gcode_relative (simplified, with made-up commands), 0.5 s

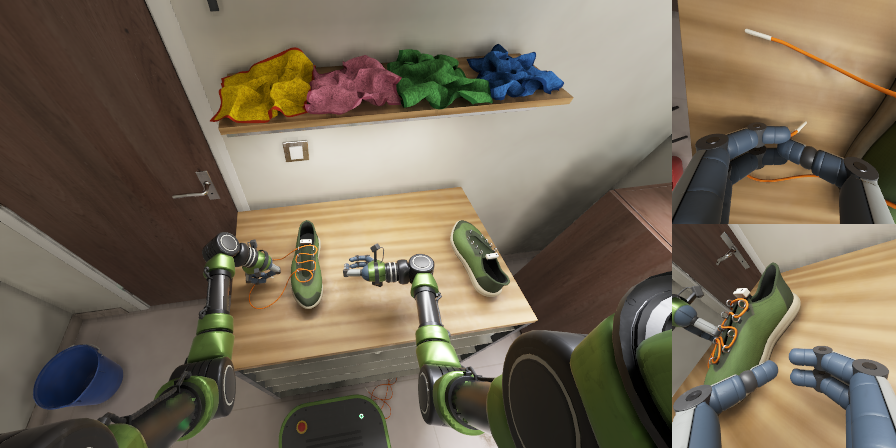R 545 -116 963, 59 64 -50, 49 -77 -41, 10, tips 0 -14 130, 12 13 131, -12 13 131. L 559 165 910, 2 -1 -100, 7 -100 1, 0, tips 0 3 126, 12 -3 129, -12 -2 128. Base. Camera 107 -11 1787, 59 -9 -80, -15 -99 0

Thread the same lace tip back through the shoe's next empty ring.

T1 G91 G1 X0.0 Y0.0 Z0.0 A0.0 B0.0 C0.0 S10.5
T2 G91 G1 X5.5 Y-43.2 Z96.4 A-8.4 B-9.8 C-11.6 S0.0
